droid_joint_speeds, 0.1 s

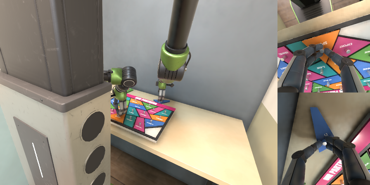R joints -17 22 57 14 -41 159, 627 -39 829, 0 0 -100, -86 -51 0, 8, tips 0 -13 145, 12 12 147, -12 12 147. L joints -53 -18 108 -34 -109 -65, 260 74 853, -2 -1 -100, 38 92 -2, 1, tips 0 9 146, 12 -10 147, -12 -9 147. Torso joints 744. Base. Camera -284 -296 1267, 83 40 -40, 46 -88 8

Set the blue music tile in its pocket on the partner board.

[0.00, 0.00, -0.01, 0.00, 0.00, 0.00, 1.00, 0.000, 0.027, 0.001, 0.000, -0.015, 0.001, 0.000, -0.015, 0.001, 0.01, 0.01, -0.05, 0.00, 0.03, 0.01, 1.00, 0.000, 0.000, 0.000, 0.000, 0.000, 0.000, 0.000, 0.000, 0.000, 0.000, 0.000, 0.000, 0.00]
